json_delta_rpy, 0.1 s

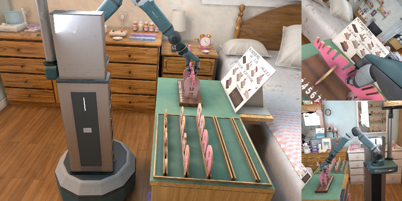R 26 -607 154, -3 -2 -100, -4 -100 2, 1, tips 15 39 125, 20 55 125, 4 55 126. Base. Camera -1316 -290 706, 87 -5 -49, -4 -100 3

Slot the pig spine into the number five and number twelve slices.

{"arm": {"position": {"x": 0.0, "y": 0.0, "z": -1.1}, "grip": 0.00}}
